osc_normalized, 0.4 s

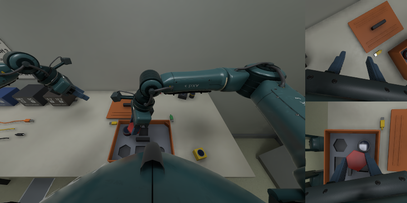R 324 76 131, -10 34 -94, 97 25 -1, 45. L 474 333 168, 30 -31 -90, -70 -71 1, 53. Base. Head 0 46. Camera 110 0 495, 70 0 -72, 0 -100 0

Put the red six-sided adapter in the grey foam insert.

[-0.369, 0.197, -0.145, 0.089, 0.014, 0.371, 0.37, 0.000, 0.000, 0.000, 0.000, 0.000, 0.000, 0.03, 0.000, 0.000, 0.000, 0.000, 0.000]
